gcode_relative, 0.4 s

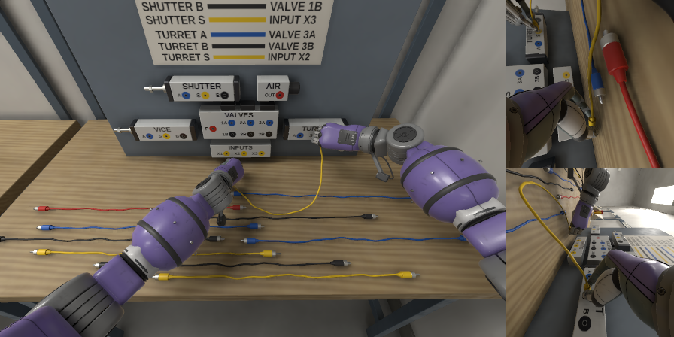R 696 -195 121, 82 15 -55, -4 98 21, 0, tips 15 38 124, 17 59 126, 7 46 63, -10 43 56. L 667 98 11, 66 50 -56, -61 79 -2, 10, tips 14 -29 125, 15 -66 125, 7 -44 74, -10 -40 66. Base. Head 0 45. Camera 163 0 527, 71 0 -70, 0 -100 0

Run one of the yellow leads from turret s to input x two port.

T2 G91 G1 X0.0 Y0.0 Z0.0 A0.0 B0.0 C0.0 S6.2
T2 M100 (thumb) 0.5 -5.2 -0.1
T2 M100 (index) 0.1 2.6 -0.6
